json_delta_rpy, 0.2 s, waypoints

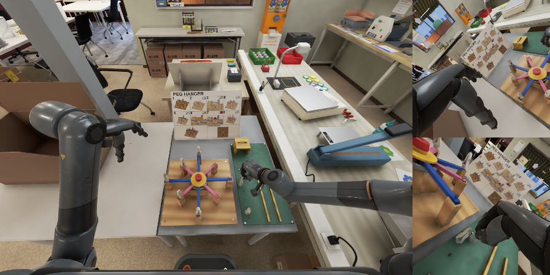R 496 -192 57, 15 7 -99, 90 40 17, 0, tips 17 40 123, 24 51 123, 6 59 125, -13 40 65. L 459 253 342, -1 1 -100, -94 34 1, 96, tips 17 13 122, 29 -106 123, 6 -107 125, -18 -107 121. Base. Head 0 49. Camera 129 0 756, 66 0 -75, 0 -100 0

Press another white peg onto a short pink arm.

{"right": {"position": {"x": 0.6, "y": 2.5, "z": 15.7}, "thumb": {"thumb_x": 5.3, "thumb_y": 36.1, "thumb_z": -21.4}, "index": {"index_x": -0.8, "index_y": -15.9, "index_z": -8.7}, "middle": {"middle_x": 0.0, "middle_y": -21.5, "middle_z": -12.4}, "ring": {"ring_x": 0.0, "ring_y": 0.0, "ring_z": -2.9}}, "left": {"position": {"x": 0.0, "y": 0.0, "z": 0.2}}}
